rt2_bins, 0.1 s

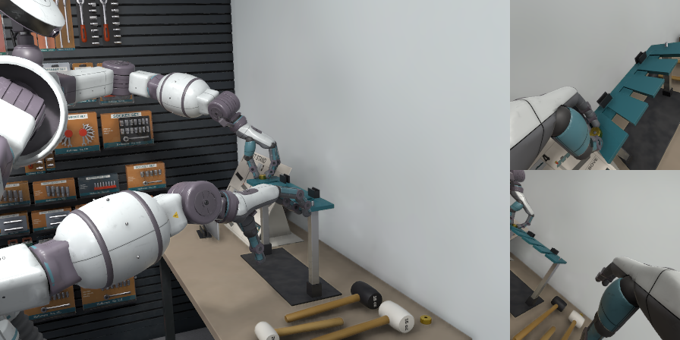R 563 -423 301, 55 15 -82, 79 21 57, 119, tips 21 -14 152, 30 130 154, 6 130 155. L 764 175 290, 0 0 -100, -93 38 0, 16, tips 21 -40 153, 29 -78 154, 5 -75 154. Base. Camera 114 -1455 693, 35 91 -22, 93 -37 -4

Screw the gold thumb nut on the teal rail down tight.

0 128 128 128 128 128 128 0 128 128 128 128 128 128 128 128 128 128 128 129 128 128 128 250 126 141 132 128 118 132 127 125 130 128 128 128
